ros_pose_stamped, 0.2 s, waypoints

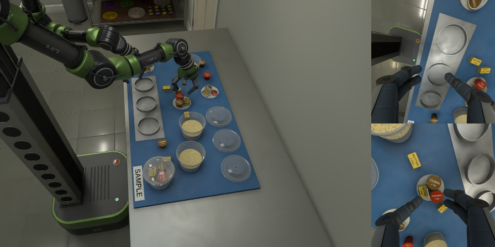R 586 41 106, -17 3 -99, -94 29 17, 40, tips 0 -29 145, 12 28 146, -12 28 146. L 363 118 148, 0 -1 -100, 98 18 0, 45, tips 0 31 145, 12 -30 146, -12 -31 147. Base. Camera 425 -848 985, 12 61 -78, 98 -17 2
right_pose: {position: {x: 0.5861, y: 0.0406, z: 0.1059}, orientation: {x: 0.591, y: -0.802, z: -0.062, w: 0.057}}
right_gripper: {position: 0.0404}
right_thumb: {thumb_x: 0.0000, thumb_y: -0.0293, thumb_z: 0.1449}
right_index: {index_x: 0.0115, index_y: 0.0284, index_z: 0.1465}
right_middle: {middle_x: -0.0115, middle_y: 0.0281, middle_z: 0.1463}
left_pose: {position: {x: 0.3631, y: 0.1179, z: 0.1479}, orientation: {x: 0.640, y: 0.768, z: -0.003, w: 0.001}}
left_gripper: {position: 0.0446}
left_thumb: {thumb_x: 0.0000, thumb_y: 0.0314, thumb_z: 0.1455}
left_index: {index_x: 0.0115, index_y: -0.0302, index_z: 0.1465}
left_middle: {middle_x: -0.0115, middle_y: -0.0305, middle_z: 0.1466}
base: {forward: 0.0000, left: 0.0000, turn_left: 0.000}

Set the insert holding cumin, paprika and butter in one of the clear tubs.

right_pose: {position: {x: 0.5951, y: 0.0459, z: 0.0889}, orientation: {x: 0.624, y: -0.772, z: -0.094, w: 0.076}}
right_gripper: {position: 0.0406}
right_thumb: {thumb_x: 0.0000, thumb_y: -0.0294, thumb_z: 0.1448}
right_index: {index_x: 0.0115, index_y: 0.0278, index_z: 0.1464}
right_middle: {middle_x: -0.0115, middle_y: 0.0276, middle_z: 0.1462}
left_pose: {position: {x: 0.3636, y: 0.1180, z: 0.1477}, orientation: {x: 0.640, y: 0.768, z: -0.003, w: 0.001}}
left_gripper: {position: 0.0445}
left_thumb: {thumb_x: 0.0000, thumb_y: 0.0316, thumb_z: 0.1455}
left_index: {index_x: 0.0115, index_y: -0.0301, index_z: 0.1465}
left_middle: {middle_x: -0.0115, middle_y: -0.0307, middle_z: 0.1466}
base: {forward: 0.0002, left: -0.0001, turn_left: 0.000}
